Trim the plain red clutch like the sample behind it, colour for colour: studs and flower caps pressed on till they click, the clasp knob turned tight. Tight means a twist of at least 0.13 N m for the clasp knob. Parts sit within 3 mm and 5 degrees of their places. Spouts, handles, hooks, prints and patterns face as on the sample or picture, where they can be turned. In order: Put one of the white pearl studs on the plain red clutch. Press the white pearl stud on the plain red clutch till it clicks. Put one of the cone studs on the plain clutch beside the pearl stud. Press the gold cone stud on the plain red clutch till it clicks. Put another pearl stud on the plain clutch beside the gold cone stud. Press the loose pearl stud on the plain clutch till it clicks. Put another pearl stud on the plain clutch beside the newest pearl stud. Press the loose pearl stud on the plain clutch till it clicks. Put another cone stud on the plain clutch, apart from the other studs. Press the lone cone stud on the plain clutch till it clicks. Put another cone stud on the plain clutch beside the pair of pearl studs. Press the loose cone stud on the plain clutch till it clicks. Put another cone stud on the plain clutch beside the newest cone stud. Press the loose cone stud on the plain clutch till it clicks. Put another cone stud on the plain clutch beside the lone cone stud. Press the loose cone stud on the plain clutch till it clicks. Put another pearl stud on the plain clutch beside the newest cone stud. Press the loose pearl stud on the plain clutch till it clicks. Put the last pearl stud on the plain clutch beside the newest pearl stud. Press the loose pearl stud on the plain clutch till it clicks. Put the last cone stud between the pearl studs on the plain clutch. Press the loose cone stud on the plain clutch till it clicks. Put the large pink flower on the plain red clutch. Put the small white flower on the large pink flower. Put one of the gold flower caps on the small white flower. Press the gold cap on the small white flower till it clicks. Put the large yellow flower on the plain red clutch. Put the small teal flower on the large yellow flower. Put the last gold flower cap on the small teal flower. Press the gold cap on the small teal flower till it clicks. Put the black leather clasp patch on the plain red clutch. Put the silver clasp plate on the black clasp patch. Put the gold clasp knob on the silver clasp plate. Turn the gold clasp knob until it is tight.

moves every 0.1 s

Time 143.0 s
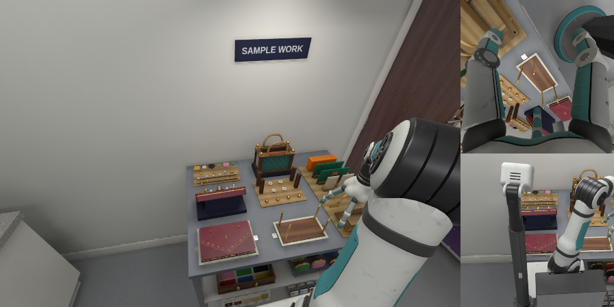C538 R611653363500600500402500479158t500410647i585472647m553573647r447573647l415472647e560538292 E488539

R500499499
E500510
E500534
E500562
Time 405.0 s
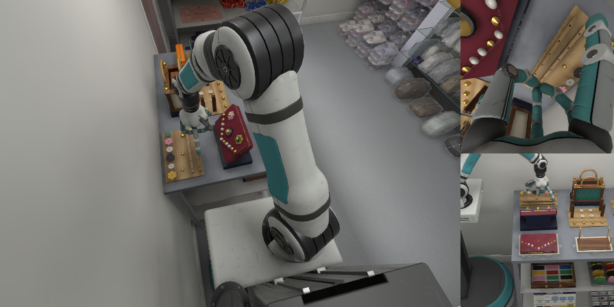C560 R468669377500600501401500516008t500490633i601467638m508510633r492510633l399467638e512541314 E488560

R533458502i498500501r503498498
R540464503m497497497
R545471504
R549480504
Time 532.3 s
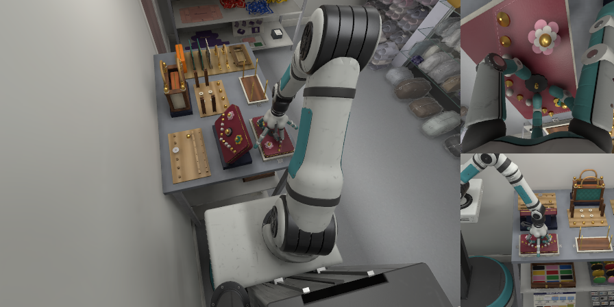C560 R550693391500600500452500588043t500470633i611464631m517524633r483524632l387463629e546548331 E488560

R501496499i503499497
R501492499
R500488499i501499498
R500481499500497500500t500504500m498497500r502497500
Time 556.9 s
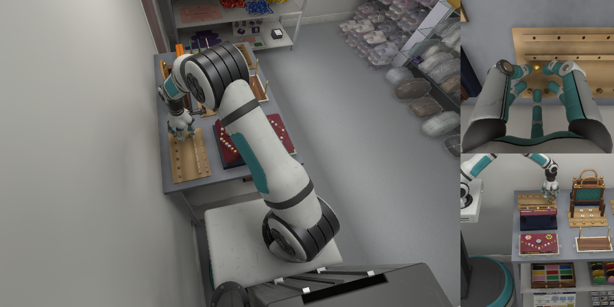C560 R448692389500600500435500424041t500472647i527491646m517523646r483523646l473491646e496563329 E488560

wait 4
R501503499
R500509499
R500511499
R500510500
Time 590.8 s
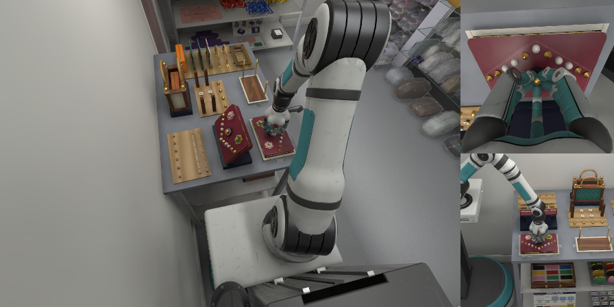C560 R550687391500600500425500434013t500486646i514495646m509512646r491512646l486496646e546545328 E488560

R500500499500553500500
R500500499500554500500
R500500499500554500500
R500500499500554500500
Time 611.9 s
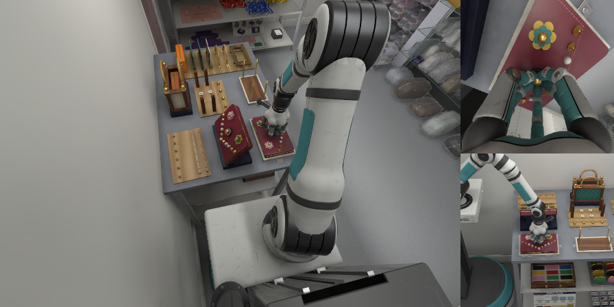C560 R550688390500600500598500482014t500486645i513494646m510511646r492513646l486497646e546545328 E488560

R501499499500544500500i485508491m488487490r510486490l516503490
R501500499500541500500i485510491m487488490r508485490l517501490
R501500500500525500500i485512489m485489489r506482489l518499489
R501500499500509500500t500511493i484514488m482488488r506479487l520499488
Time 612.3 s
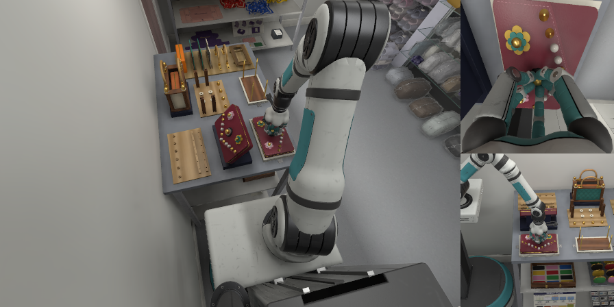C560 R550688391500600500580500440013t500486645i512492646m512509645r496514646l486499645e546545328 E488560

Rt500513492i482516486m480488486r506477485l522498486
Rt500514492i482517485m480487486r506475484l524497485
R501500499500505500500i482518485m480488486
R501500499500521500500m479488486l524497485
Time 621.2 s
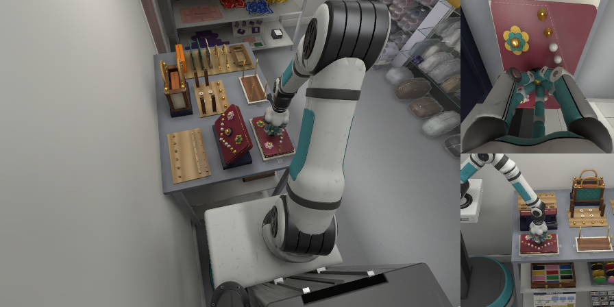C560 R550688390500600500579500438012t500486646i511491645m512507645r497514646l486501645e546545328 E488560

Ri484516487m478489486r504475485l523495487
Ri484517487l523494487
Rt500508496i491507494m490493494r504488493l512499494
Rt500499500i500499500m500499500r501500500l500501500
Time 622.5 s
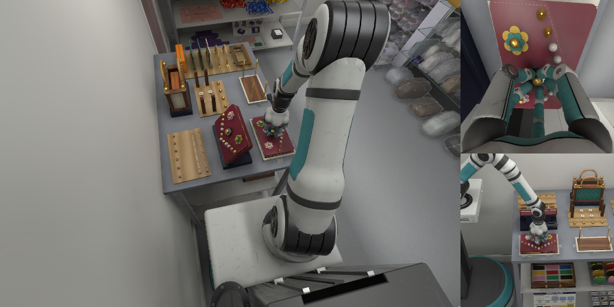C560 R550688390500600500579500438024t500481646i516491645m515513646r492518646l480498646e546545328 E488560

R500494499t500498501i504502501m498504501r496499501l499496501
R500490499i503501501m498503501
R501487500r498500500
R501486500t500496500i504500500m501504500r497503500l497498500
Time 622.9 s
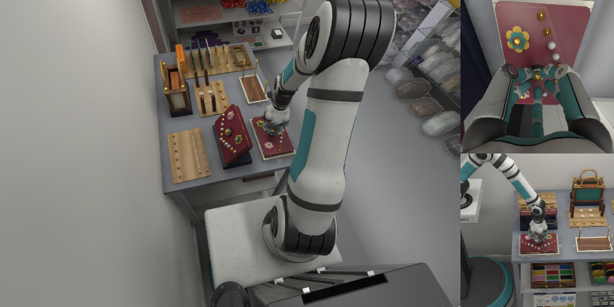C560 R550684391500600500579500438026t500479647i519493646m513517647r488517646l480494646e546543326 E488560

R501488499t500493500i507499500m504506500r495505500l494497500
R500488499t500490500i510498500m506508500r494508500l491496500
R500486499t500489500i511497500m507509500r493509500l489496500
R500485499t500489500i512496500m507510500r493510500l489496500
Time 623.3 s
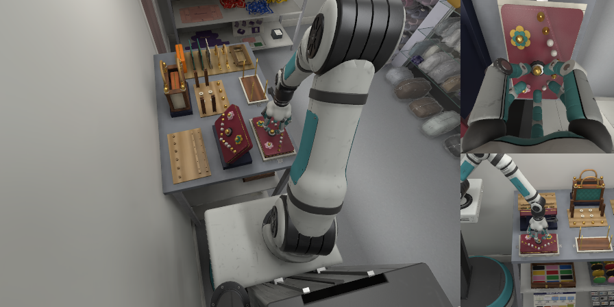C560 R550678390500600500579500438048t500467647i530490646m519525646r482526646l470490646e545541322 E488560

R501484499t500489500i512496500m507510500r493510500l488496500
R501484499t500492500m505508500r494508500
R501484499t500495500
R500484500
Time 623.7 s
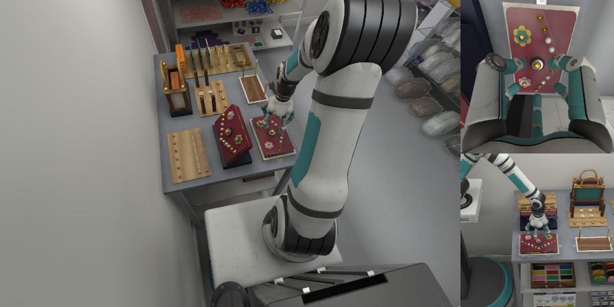C560 R551672390500600500579500438069t500457647i540487646m525534647r475535646l460487646e545538318 E488560

R500484499m501501500
R500484499
R501485499i501500500
R501484500
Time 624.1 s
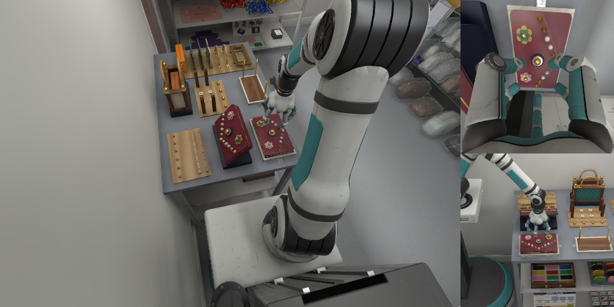C560 R550665391500600500579500438070t500457647i541487646m525535647r475535646l460487646e545536315 E488560

R501484499
R500484499
R500484499
R501486499
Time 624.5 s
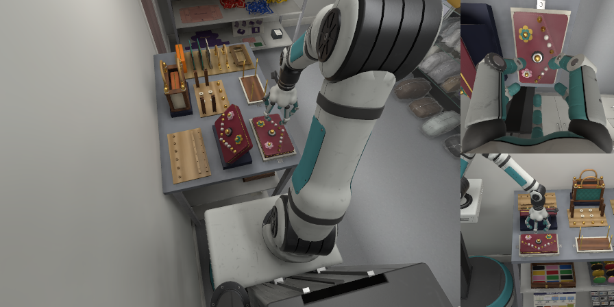C560 R550659391500600500579500438070t500457647i541487646m525535647r475535646l460487646e544534311 E488560

R501488499
R501491499
R500494499
R500496499
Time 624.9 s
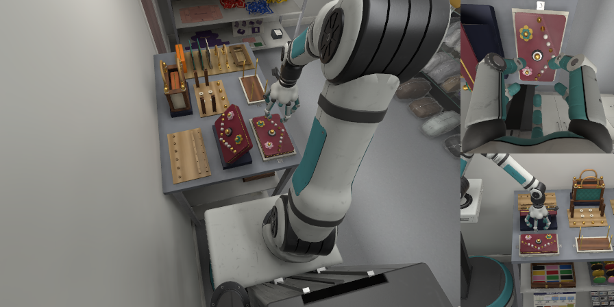C560 R550656391500600500579500438070t500457647i541487646m525535647r475535646l460487646e544533309 E488560

hold
hold
R501499499
hold
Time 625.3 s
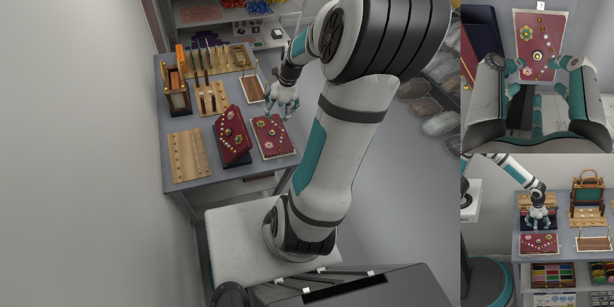C560 R550655391500600500579500438070t500457647i541487646m525535647r475535646l460487646e544533308 E488560

hold
hold
hold
hold
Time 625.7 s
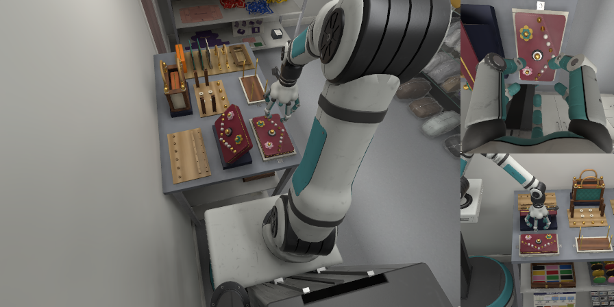C560 R550655391500600500579500438070t500457647i541487646m525535647r475535646l460487646e544533308 E488560

hold
hold
hold
hold
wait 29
done
